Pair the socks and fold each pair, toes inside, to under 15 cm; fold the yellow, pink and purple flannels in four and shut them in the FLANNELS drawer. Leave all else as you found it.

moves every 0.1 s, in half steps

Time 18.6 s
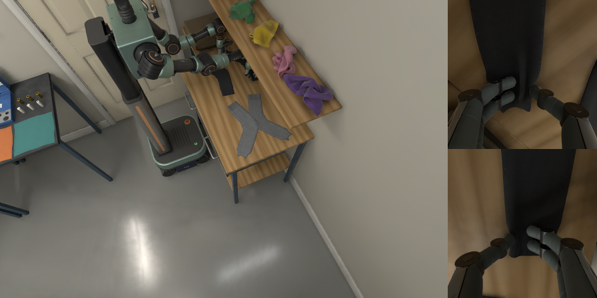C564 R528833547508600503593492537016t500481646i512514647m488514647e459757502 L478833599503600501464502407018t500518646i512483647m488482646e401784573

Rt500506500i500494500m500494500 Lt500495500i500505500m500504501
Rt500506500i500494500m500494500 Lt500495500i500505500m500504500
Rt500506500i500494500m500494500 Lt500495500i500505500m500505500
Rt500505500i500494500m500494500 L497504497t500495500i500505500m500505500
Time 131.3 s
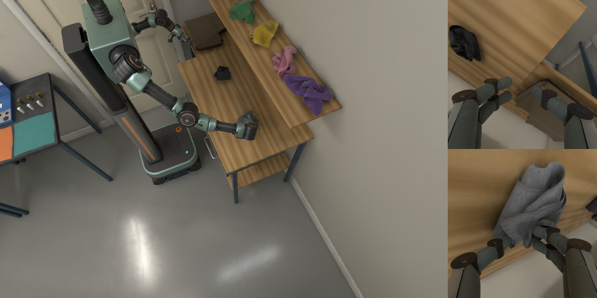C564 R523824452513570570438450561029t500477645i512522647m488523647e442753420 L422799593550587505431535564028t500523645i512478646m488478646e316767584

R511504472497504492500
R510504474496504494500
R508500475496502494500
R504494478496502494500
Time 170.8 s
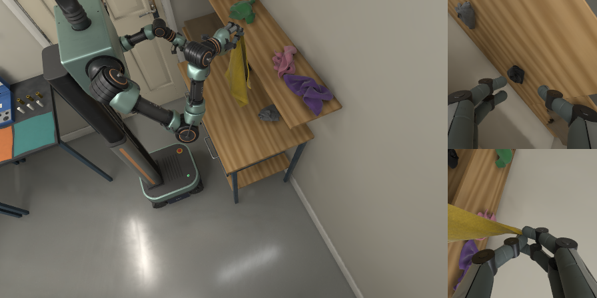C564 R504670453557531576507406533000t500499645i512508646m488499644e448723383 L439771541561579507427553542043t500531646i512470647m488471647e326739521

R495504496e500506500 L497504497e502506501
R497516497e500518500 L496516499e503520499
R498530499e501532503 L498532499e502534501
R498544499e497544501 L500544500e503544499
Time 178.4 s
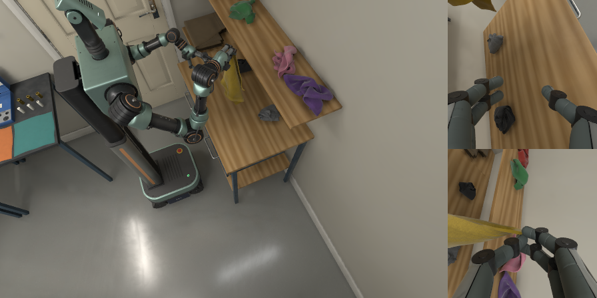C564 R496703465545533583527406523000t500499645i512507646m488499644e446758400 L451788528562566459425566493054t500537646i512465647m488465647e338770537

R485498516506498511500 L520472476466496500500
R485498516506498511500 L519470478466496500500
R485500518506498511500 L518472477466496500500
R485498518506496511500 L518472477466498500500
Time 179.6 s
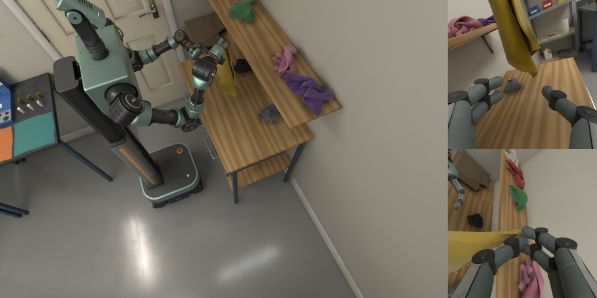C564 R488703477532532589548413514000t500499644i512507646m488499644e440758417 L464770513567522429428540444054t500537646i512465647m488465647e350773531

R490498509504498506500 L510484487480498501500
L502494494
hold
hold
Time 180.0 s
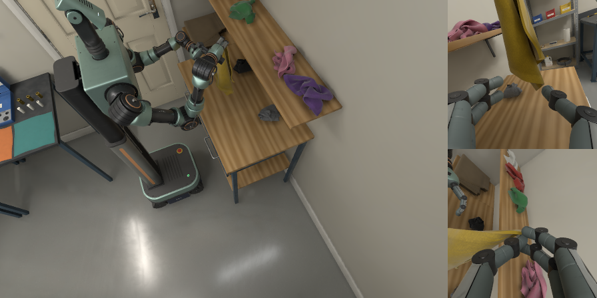C564 R487703478531531590549414513000t500499644i512507646m488499644e439758418 L465769512567518428428537441054t500537646i512465647m488465647e351774529

hold
hold
L497498497
R497498497 L498498495
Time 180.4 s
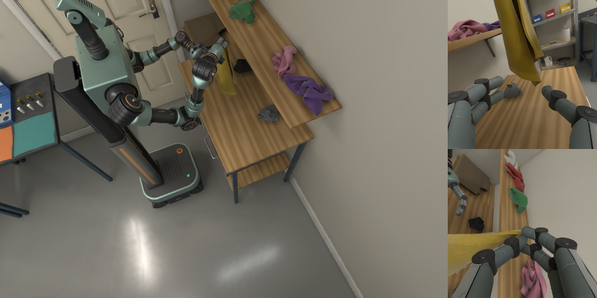C564 R487703478531531590549414513000t500499644i512507646m488499644e439758418 L465769512567518428428537441054t500537646i512465647m488465647e351774529

hold
hold
hold
hold
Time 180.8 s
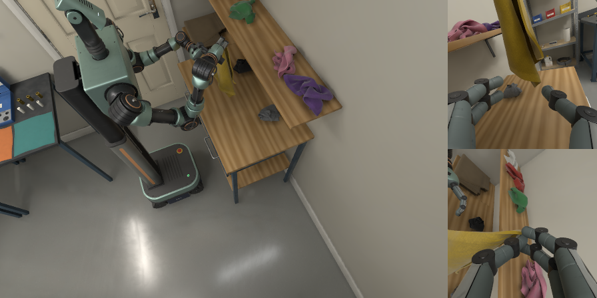C564 R487703478531531590549414513000t500499644i512507646m488499644e439758418 L465769512567518428428537441054t500537646i512465647m488465647e351774529

hold
hold
hold
hold
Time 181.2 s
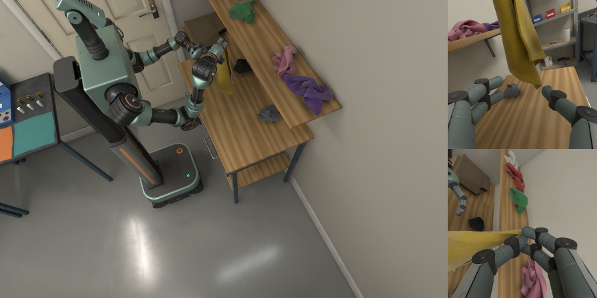C564 R487703478531531590549414513000t500499644i512507646m488499644e439758418 L465769512567518428428537441054t500537646i512465647m488465647e351774529

hold
hold
hold
hold
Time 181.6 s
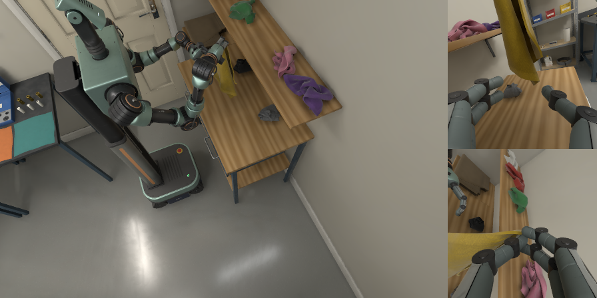C564 R487703478531531590549414513000t500499644i512507646m488499644e439758418 L465769512567518428428537441054t500537646i512465647m488465647e351774529

hold
hold
hold
hold
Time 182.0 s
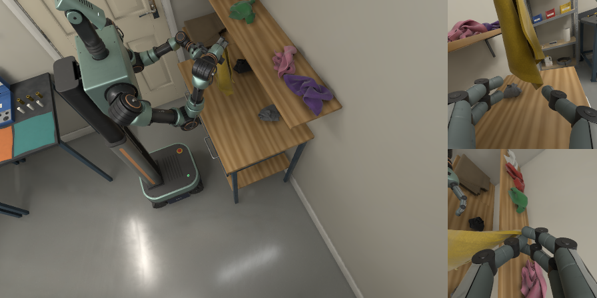C564 R487703478531531590549414513000t500499644i512507646m488499644e439758418 L465769512567518428428537441054t500537646i512465647m488465647e351774529

hold
hold
hold
hold
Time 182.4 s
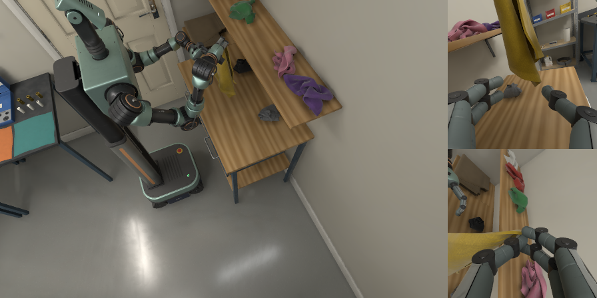C564 R487703478531531590549414513000t500499644i512507646m488499644e439758418 L465769512567518428428537441054t500537646i512465647m488465647e351774529

hold
hold
hold
hold
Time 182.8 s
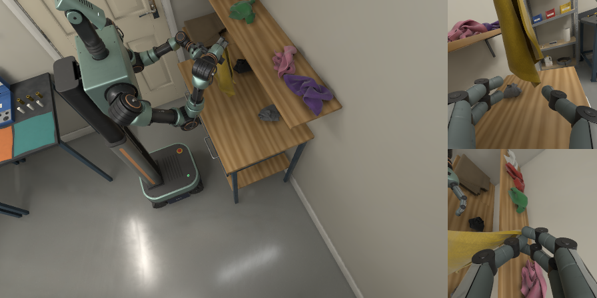C564 R487703478531531590549414513000t500499644i512507646m488499644e439758418 L465769512567518428428537441054t500537646i512465647m488465647e351774529

hold
hold
hold
hold
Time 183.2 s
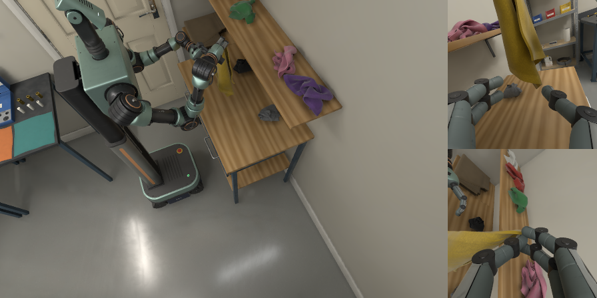C564 R487703478531531590549414513000t500499644i512507646m488499644e439758418 L465769512567518428428537441054t500537646i512465647m488465647e351774529

hold
hold
hold
hold
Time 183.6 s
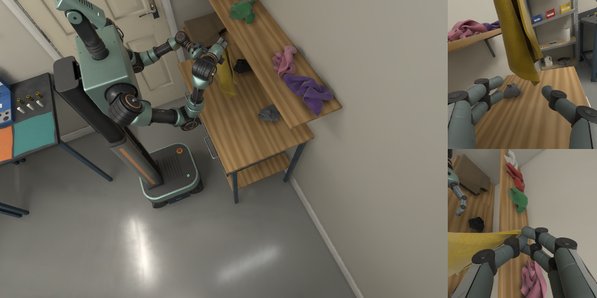C564 R487703478531531590549414513000t500499644i512507646m488499644e439758418 L465769512567518428428537441054t500537646i512465647m488465647e351774529

hold
hold
hold
hold
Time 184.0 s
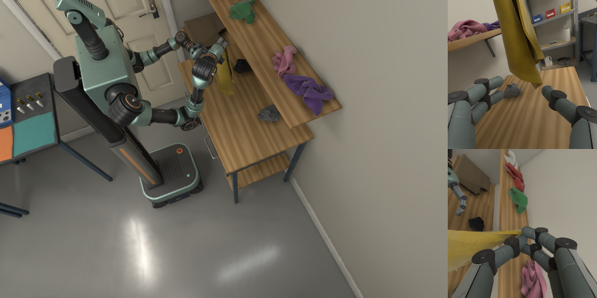C564 R487703478531531590549414513000t500499644i512507646m488499644e439758418 L465769512567518428428537441054t500537646i512465647m488465647e351774529

hold
hold
hold
hold
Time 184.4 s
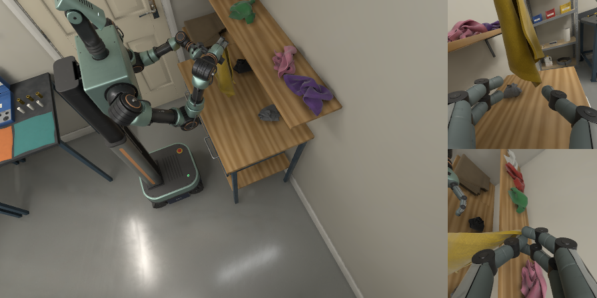C564 R487703478531531590549414513000t500499644i512507646m488499644e439758418 L465769512567518428428537441054t500537646i512465647m488465647e351774529

hold
hold
hold
hold
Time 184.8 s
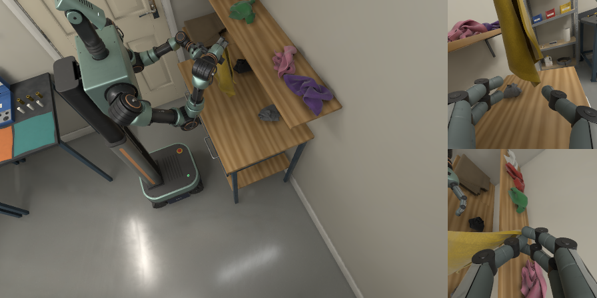C564 R487703478531531590549414513000t500499644i512507646m488499644e439758418 L465769512567518428428537441054t500537646i512465647m488465647e351774529

hold
hold
hold
hold
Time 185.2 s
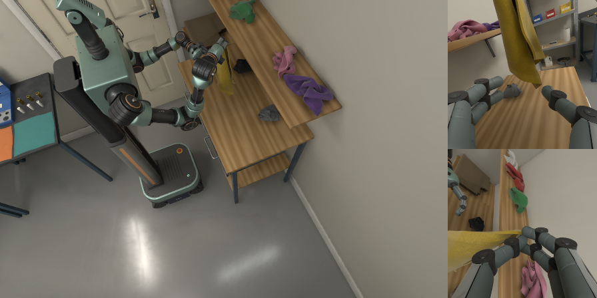C564 R487703478531531590549414513000t500499644i512507646m488499644e439758418 L465769512567518428428537441054t500537646i512465647m488465647e351774529

hold
hold
hold
hold
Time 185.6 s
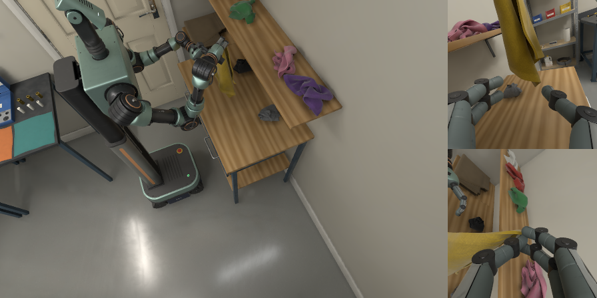C564 R487703478531531590549414513000t500499644i512507646m488499644e439758418 L465769512567518428428537441054t500537646i512465647m488465647e351774529

hold
L496494488489498502500t500497500i500502500m500503500
L494490476476496506500t500489500i500511500m500511500
L492488471471496508500t500488500i500512500m500512500
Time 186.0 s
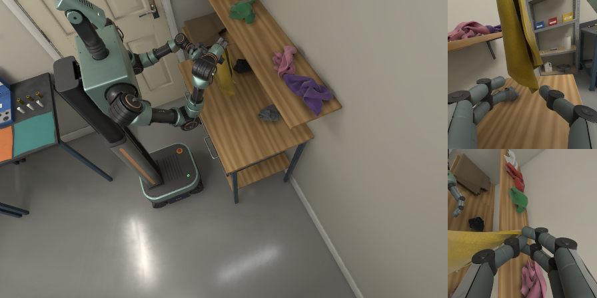C564 R487704478531531590549414513000t500499644i512507646m488499644e439758418 L464768509568512428428528436042t500530646i512471647m488471647e350775527

L494486472472496506500t500492500i500508500m500507500
L494488472472496506500t500494498i500505499m500505499
L494490472471498508500t500497500i500503500m500504500
L494488472471498508500t500494499i500505499m500505499
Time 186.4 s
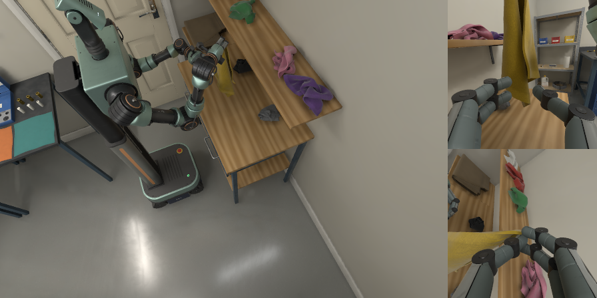C564 R487703478531531590549414513000t500499644i512507646m488499644e439758418 L463765503570501428429510431028t500523645i512478646m488478647e348777520

L495488470472496506500t500487496i500510497m500511497
L493488469472496506500t500498500i500501500m500502500
L495488470474496507500t500504502m500498501
L503490475483498504500i500496502
